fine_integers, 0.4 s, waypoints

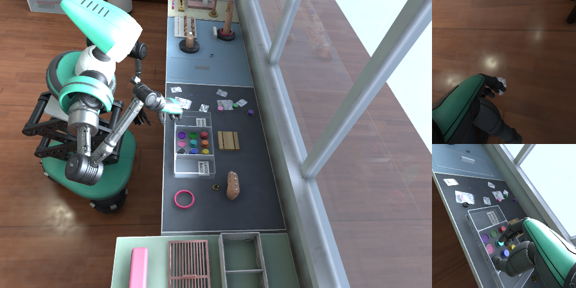R 457 -265 930, 0 0 -100, 79 61 0, 30, tips 16 24 124, 23 69 125, 6 70 125, -10 40 66, -21 39 60. L 254 346 198, 46 -27 -85, 60 -61 52, 92, tips 15 12 123, 22 -90 126, 4 -99 126, -13 -91 122, -31 -95 107. Base. Camera 514 -1077 1827, 11 62 -78, 99 0 14
45701,-26525,92999,13812,28214,58,3042,1554,2413,12437,2348,6944,12544,635,6967,12532,-960,3993,6616,-2119,3941,5959,25443,34609,19831,24357,10475,4513,9169,1494,1217,12293,2160,-9042,12560,364,-9863,12556,-1253,-9096,12187,-3091,-9532,10709,0,0,0

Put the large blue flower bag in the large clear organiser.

45629,-26517,92860,13818,28209,58,3065,1530,2342,12404,2357,7003,12562,637,6962,12492,-964,3987,6617,-2066,3981,5922,25407,34520,22140,24369,10479,4485,9164,1474,1183,12269,2115,-9064,12556,421,-9796,12541,-1260,-9116,12214,-3091,-9547,10721,-3,-17,2
